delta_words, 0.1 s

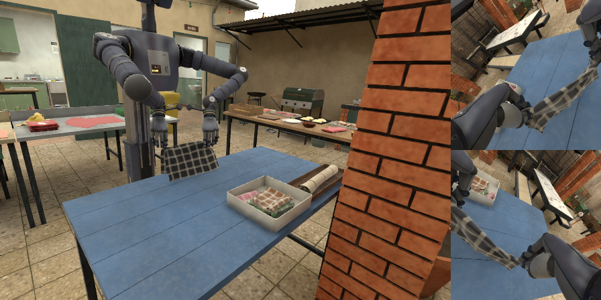R -276 339 1026, 1 100 -2, 31 -2 -95, 0, tips 15 47 123, 22 52 126, 5 46 124, -13 47 121, -28 49 109. L -77 339 1068, 0 100 -2, -13 2 99, 0, tips 16 -42 125, 23 -54 127, 5 -50 124, -13 -47 122, -28 -49 109. Base. Camera 529, 1 32 95, 100 -4 0

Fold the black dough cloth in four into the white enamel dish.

R right 3 down 6 near 10 tipaway 0 open 1t506534479i497475487m499491494r500500500l500500500 L right 3 down 6 near 9 open 1t505459475i495527486m500510495r500500500l500499500 B500500500
